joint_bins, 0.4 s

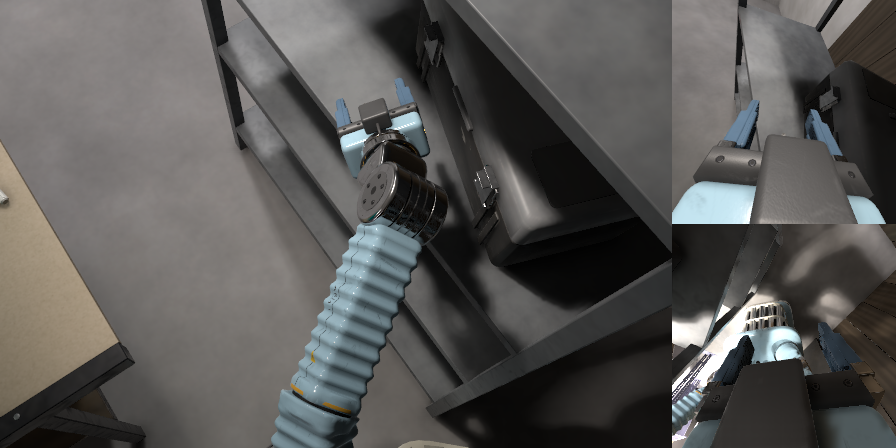R joints -14 12 15 61 -23 115 20, 425 -202 943, 0 0 -100, 0 -100 0, 94. L joints 30 8 48 76 -56 52 52, 615 330 981, 82 22 -53, 40 -88 26, 68. Torso joints 242. Camera 163 321 1743, 34 3 -94, 17 -98 3

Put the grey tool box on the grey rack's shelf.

128 128 128 128 128 128 128 255 138 123 123 134 138 115 119 193 128
